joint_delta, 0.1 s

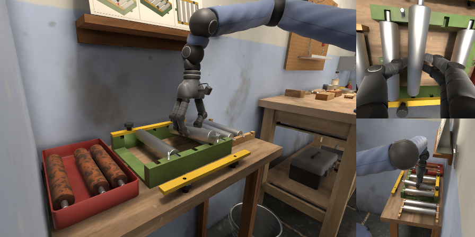R joints 118 31 -114 113 -67 23 101, 689 -82 78, -6 12 -99, 34 94 9, 33, tips 0 -29 176, 15 27 177, -15 27 177. Torso joints 516. Base. Camera 391 475 298, 51 -82 -27, -84 -53 2

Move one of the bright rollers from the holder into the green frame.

R500499499491498503492485t500527489i500479493m500479493 B500500500
